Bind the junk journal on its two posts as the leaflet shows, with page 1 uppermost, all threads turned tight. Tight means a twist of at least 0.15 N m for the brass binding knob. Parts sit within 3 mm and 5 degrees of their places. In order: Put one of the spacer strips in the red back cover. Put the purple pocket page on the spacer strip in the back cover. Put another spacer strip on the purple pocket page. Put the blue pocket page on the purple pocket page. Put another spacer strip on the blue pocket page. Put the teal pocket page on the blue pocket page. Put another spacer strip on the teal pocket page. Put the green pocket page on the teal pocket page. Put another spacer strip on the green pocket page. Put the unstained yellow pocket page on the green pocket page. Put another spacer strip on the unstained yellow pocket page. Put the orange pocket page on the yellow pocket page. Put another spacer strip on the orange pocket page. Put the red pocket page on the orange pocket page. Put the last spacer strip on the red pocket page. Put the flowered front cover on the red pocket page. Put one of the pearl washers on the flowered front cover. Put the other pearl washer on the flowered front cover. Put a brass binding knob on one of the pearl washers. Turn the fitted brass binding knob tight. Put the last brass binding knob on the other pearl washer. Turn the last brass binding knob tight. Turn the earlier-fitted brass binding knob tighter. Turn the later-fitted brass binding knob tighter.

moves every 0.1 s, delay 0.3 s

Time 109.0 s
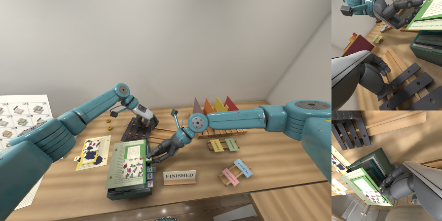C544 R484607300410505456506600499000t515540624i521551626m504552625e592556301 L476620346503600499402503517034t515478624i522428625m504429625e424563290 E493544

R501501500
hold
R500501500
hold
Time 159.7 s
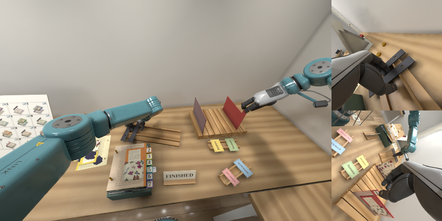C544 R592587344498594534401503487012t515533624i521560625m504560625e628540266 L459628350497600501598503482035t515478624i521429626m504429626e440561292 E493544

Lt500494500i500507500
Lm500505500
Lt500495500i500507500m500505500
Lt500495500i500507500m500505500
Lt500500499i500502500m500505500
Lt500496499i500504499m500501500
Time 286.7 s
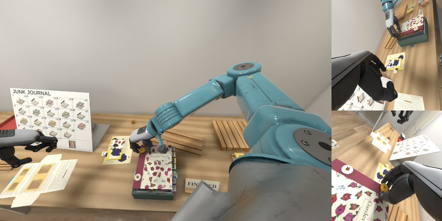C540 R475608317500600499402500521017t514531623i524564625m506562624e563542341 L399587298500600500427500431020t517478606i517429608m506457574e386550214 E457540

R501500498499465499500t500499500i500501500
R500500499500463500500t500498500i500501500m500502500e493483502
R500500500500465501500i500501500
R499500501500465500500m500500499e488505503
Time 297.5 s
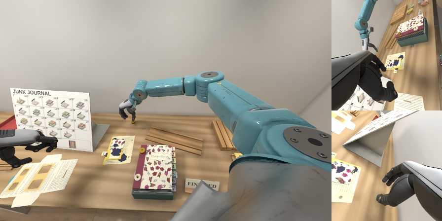C540 R447615373500600499410501543036t515521624i524572625m506572625e536550343 L399587298500600500427500431020t517478606i517429608m506457574e386550214 E457540

R501511502
hold
hold
R500506501
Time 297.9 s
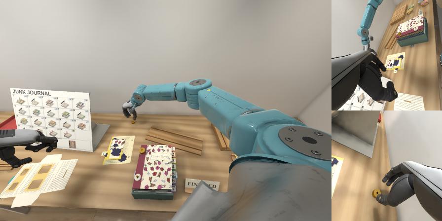C540 R446624383500600500415500553036t515521624i524572625m506572625e529556341 L399587298500600500427500431020t517478606i517429608m506457574e386550214 E457540

R500512502500501500500
R500516501
R500515501
R500513501
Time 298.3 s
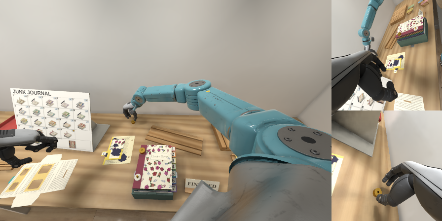C540 R446626383500600500415500553036t515521624i524572625m506572625e528557340 L399587298500600500427500432020t517478606i517429608m506457574e386550214 E457540

R500510500
R500505500
hold
hold
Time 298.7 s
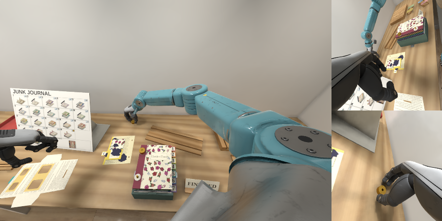C540 R446632384500600500416500554036t515521624i524572625m506572625e526560339 L400587298500600500427500432020t517478606i517429608m506457574e386550214 E457540

Rt500504500i500495500m500495500
hold
Rt500504500i500495500m500495500
Rt500504500i500495500m500495500
Ri500495500m500496500
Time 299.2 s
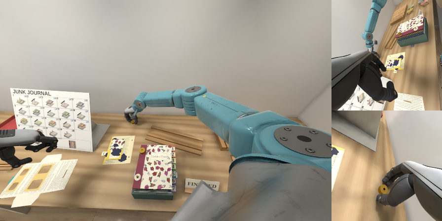C540 R446634384500600500416500554034t515522624i524571625m506571625e526561339 L399587298500600500427500432020t517478606i517429608m506457574e386550214 E457540

Rt500503500i500495500m500495500
Rt500504500i500494500m500495500
Rt500499500i500494500m501500500
Rt500501500i500499500m500499500
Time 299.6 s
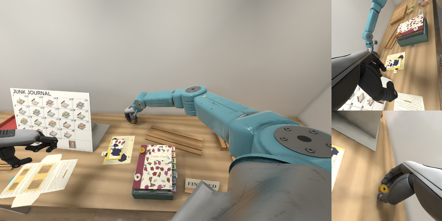C540 R446634384500600500416500554022t515527624i524565626m506564625e526561339 L399587298500600500427500432020t517478606i517429608m506457574e386550214 E457540

Rt500506499i500498499m500498499
Rt501511497i499497498m500495498
Rt501512497i499495498m500495498
hold
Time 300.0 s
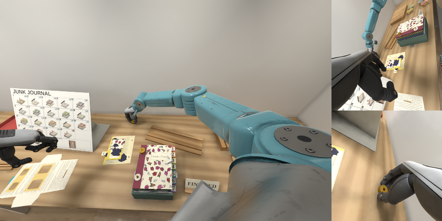C540 R446633384500600500416500554020t515526625i524560626m507562626e526561339 L399587298500600500427500432020t517478606i517429608m506457574e386550214 E457540

Rm499494498
hold
hold
hold
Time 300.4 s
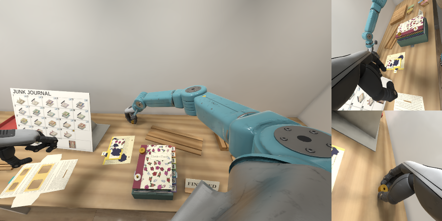C540 R446634384500600500416500554017t515529624i524561625m507562625e526561339 L399587298500600500427500432020t517478606i517429608m506457574e386550214 E457540

hold
R500498500
R500494500
R500485501e504489503
R500474500e507483506
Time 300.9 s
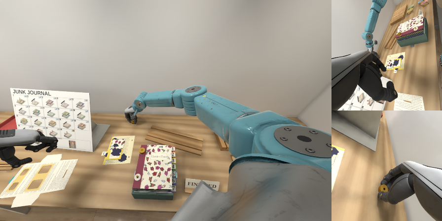C540 R446634384500600500416500554017t515529624i524561625m506561625e526561339 L399587298500600500427500432020t517478606i517429608m506457574e386550214 E457540

R502466492500495500500e515481508
R506465479499486500500e525482508
R510466468499478500500e529482507
R513469459500473500500e531486505
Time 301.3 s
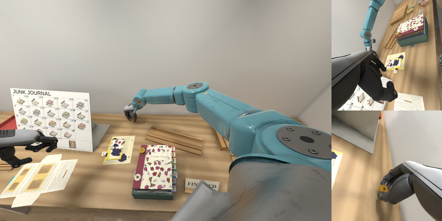C540 R446628384500600500416500554017t515529624i524561625m506561625e528557340 L399587298500600500427500432020t517478606i517429608m506457574e386550214 E457540

R514472454500470500500
R514475452499469500500
R514476453499468500500
R514478453499468500500
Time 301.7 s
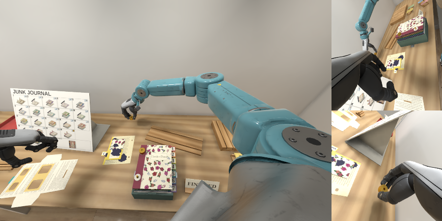C540 R450613371500600501404500528017t515529624i524561625m506561625e540550343 L399587298500600500427500432020t517478606i517429608m506457574e386550214 E457540

R514480452499469500500
R514483452499469499500
R514485453499468499500e501495500
R514486453499468500500e497494501
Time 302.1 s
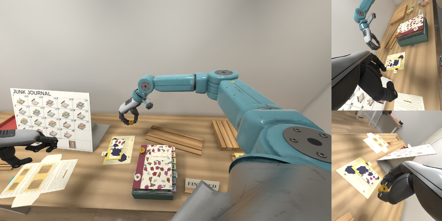C540 R456603351499600501402500482017t515529624i524561625m506561625e549547343 L399587298500600500427500432020t517478606i517429608m506457574e386550214 E457540

R514488453499469500500
R514491452499469500500
R513492452499468500500
R514494452500468499500
